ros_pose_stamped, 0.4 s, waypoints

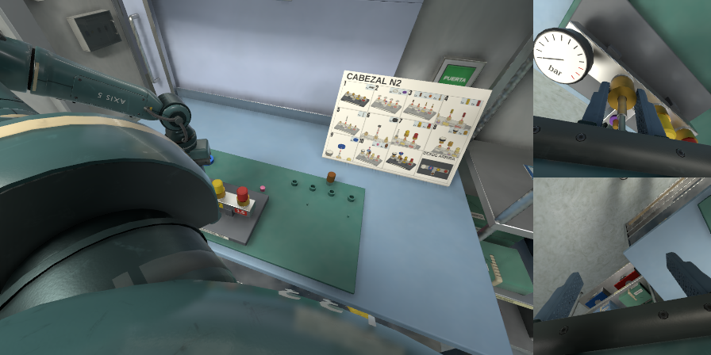R 357 -214 330, 0 0 -100, 0 100 0, 110. L 230 505 109, 0 1 -100, 82 -57 0, 33. Base. Head 47 46. Camera 84 59 558, 47 51 -72, 73 -68 0
right_pose: {position: {x: 0.3574, y: -0.2136, z: 0.3303}, orientation: {x: 0.000, y: 1.000, z: 0.000, w: 0.000}}
right_gripper: {position: 0.1100}
left_pose: {position: {x: 0.2296, y: 0.5050, z: 0.1089}, orientation: {x: -0.886, y: -0.463, z: -0.003, w: 0.003}}
left_gripper: {position: 0.0331}
base: {forward: 0.0000, left: 0.0000, turn_left: 0.000}
head: {pan: 0.823, tilt: 0.799}

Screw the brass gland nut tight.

right_pose: {position: {x: 0.3576, y: -0.2137, z: 0.3301}, orientation: {x: 0.000, y: 1.000, z: 0.000, w: 0.000}}
left_pose: {position: {x: 0.2297, y: 0.5050, z: 0.1089}, orientation: {x: -1.000, y: 0.011, z: 0.005, w: 0.004}}
left_gripper: {position: 0.0215}
base: {forward: 0.0001, left: 0.0000, turn_left: 0.000}
